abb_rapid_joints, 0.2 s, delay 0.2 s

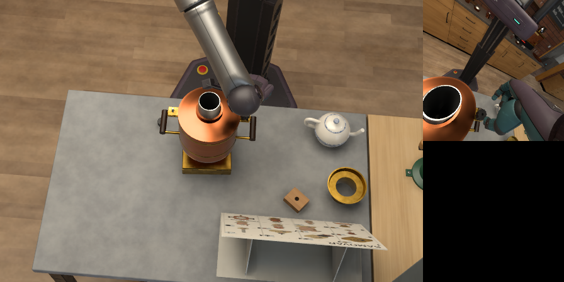R joints 8 73 54 80 146 -84 45, 441 189 1108, 1 0 -100, -100 -7 -1, 26, tips 15 18 124, 15 75 126, 6 44 74, -10 40 66, -22 39 59. Torso joints 975. Base. Camera 1236 417 2571, -40 -16 -90, -44 90 3
MoveAbsJ [8.4,72.9,54.1,79.8,145.9,-83.9,45.2], vmax, fine, tool0;
g_MoveTo 26.2;
Set_thumb [15.1,18.3,124.3];
Set_index [15.2,75.4,125.5];
Set_middle [6.2,43.6,74.0];
Set_ring [-9.6,40.1,65.7];
Set_little [-21.6,38.7,59.4];
Set_torso [974.5];
Set_base [0.0,0.0,0.0];

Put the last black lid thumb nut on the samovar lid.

MoveAbsJ [7.3,69.1,55.5,92.2,140.0,-84.3,38.6], vmax, fine, tool0;
g_MoveTo 25.8;
Set_thumb [15.3,18.2,124.3];
Set_index [15.1,74.8,125.5];
Set_middle [6.6,43.1,73.6];
Set_little [-21.4,38.6,59.3];
Set_base [-0.2,0.0,0.0];
